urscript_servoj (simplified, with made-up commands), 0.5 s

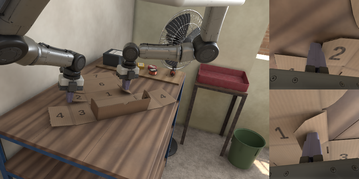R joints 6 21 -47 99 20 -83 64, 327 -101 878, 2 8 -100, -28 -96 -8, 0. L joints 38 28 -87 85 37 -74 51, 404 155 859, 5 17 -99, -28 -95 -17, 0. Torso joints 591. Base. Camera -322 477 1329, 63 -62 -47, -67 -74 8
right: servoj([0.0995, 0.3655, -0.8274, 1.7286, 0.3562, -1.4498, 1.1128])
right: rq_move(255)
left: servoj([0.6697, 0.4851, -1.5187, 1.4777, 0.6519, -1.2969, 0.8985])
left: rq_move(255)
set_torso([0.591])
set_base([0.000, 0.000, 0.0000])

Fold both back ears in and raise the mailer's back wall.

right: servoj([0.1050, 0.3361, -0.8378, 1.6572, 0.3409, -1.4033, 1.1021])
set_base([0.000, 0.000, 0.0001])
